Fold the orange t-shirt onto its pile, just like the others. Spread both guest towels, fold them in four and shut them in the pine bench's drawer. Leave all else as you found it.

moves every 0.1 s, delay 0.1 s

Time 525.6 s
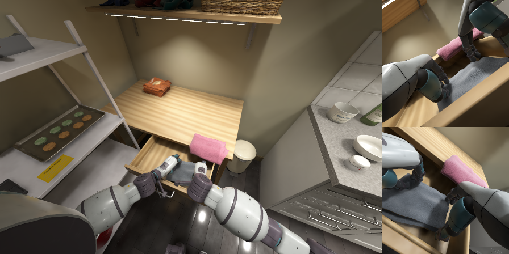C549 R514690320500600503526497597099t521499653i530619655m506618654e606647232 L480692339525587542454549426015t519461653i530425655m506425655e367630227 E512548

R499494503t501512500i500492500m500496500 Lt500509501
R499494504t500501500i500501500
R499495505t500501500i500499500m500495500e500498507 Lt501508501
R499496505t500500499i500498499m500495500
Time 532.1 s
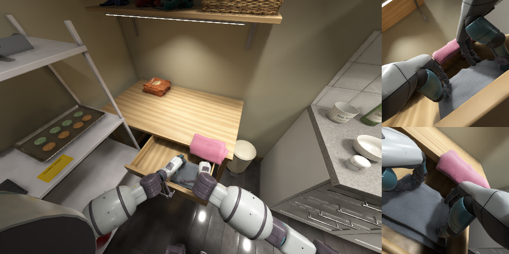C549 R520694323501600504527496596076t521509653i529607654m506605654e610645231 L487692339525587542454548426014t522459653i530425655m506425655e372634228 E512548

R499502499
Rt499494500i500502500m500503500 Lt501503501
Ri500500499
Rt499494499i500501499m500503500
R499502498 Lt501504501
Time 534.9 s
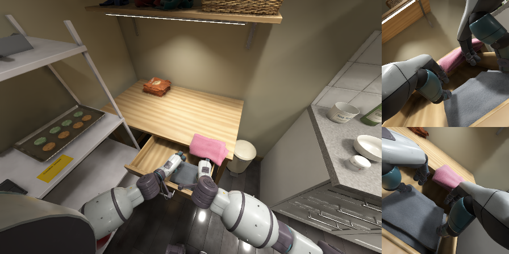C549 R519682321504599516523483596074t522511653i529605654m506605654e613643230 L487682337527585546457553427023t522464653i530421655m506420655e370633224 E512548

R503491499512498498500t500502500i500498500m500498499 L503491500505499497500t500501500i500499500m500499500
R504491500512498498500t500504500i500497500 L504492500504499497500t500504500i500496500m500496500
R504491500512497498500t500502500i500498500m500499500 L504491500504499498500t500501500i500499500m500499500
R506492500511497498500t500502500i500498500 L505491500505499498500t500504500i500496500m500496500
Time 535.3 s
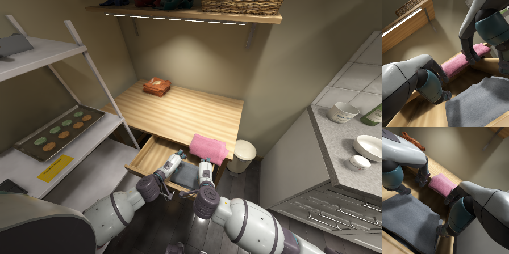C549 R520677322506594535519465592071t522513653i529604654m506604654e616642226 L489677337529580552461560431030t521467653i530417655m506417655e374636217 E512548

R506492501511498498500t500506500i500496500m500498500e511494493 L506492500505499497500t500501500i500499500m500499500
R506493501512498498500t499502500i500498500m500497500e511494494 L507493500505499497500t500504500i500496500m500496500
R507493502512498498500t500503500i500498500m500499500 L507493501505499497500t500501500i500499500m500499500
R508494502512497498500t500507500i500495500m500497500 L507493501505499498500t500504500i500496500m500496500
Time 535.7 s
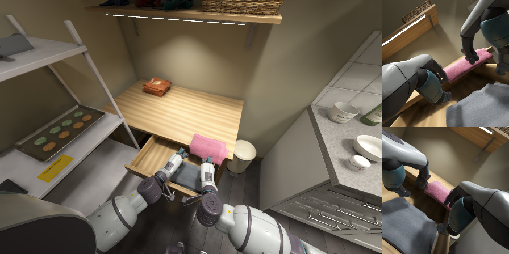C549 R523673323507586550515450585063t522517653i529600654m506602654e620640223 L491673338532575558464566434036t521470653i530414655m506414655e381639210 E512548

R509494503512498498500t500501500i501498500 L508494501505499498500t500501500i500499500m500499500
R509495503512498498500t500501500m500499500 L509495501505499497500t500504500i500496500m500496500
R509495504512498498500t500504500i500497500m500497500 L509496502504499497500t500501500i500499500m500499500
R510496504512498498500t499500500i500499500 L509495503504499497500t500504500i500496500m500496500
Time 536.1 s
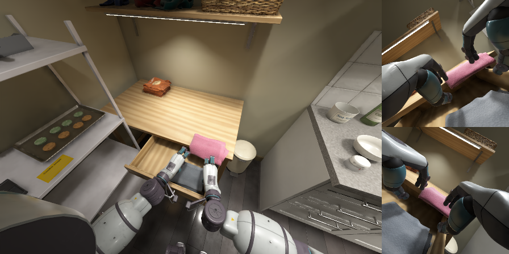C549 R526670324507577564510436576058t522520653i530598654m506600654e624637220 L494670338533570563467571439041t521473653i530411655m506411655e390644203 E512548

R509497504511498498500t500501500i500498500m500499500e510492498 L509496503504500498500t500506500i500495500m500495500
R506499502507498499500t500497500i500501500m500499500 L507498501503500498500
Rt500498500
L500501500
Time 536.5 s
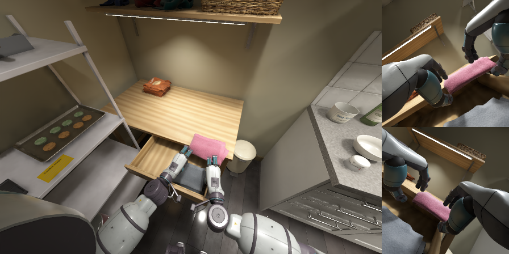C549 R529668326507567574507426566055t521521653i530596654m506598654e628635219 L498668340535565567469576442052t521478653i530405655m506405655e400648198 E512548

hold
hold
hold
hold
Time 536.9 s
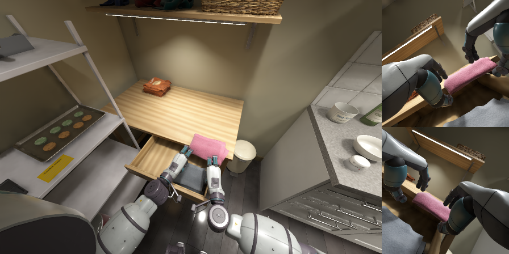C549 R529668326507567574506425566057t521520653i530597654m506597654e628635219 L498668340535565567470576442054t521479653i530405655m506404655e401648197 E512548

R505499505497500500500t500497500i500503500m500503500 L504499505498500502500t501502500i500498500m500498500
R508498510494500500500t500498500i500502500m500502500 L506498510495500503500t501501500i500499500m500499500e468495543
R511498514492499500500t500495500i500505500m500505500 L507497514493500504500t500504500i500496500m500496500e463493555
R510500513492499501500t500498500i500501500m500501500 L506500513492500504500t500501500i500499500m500499500e469492553
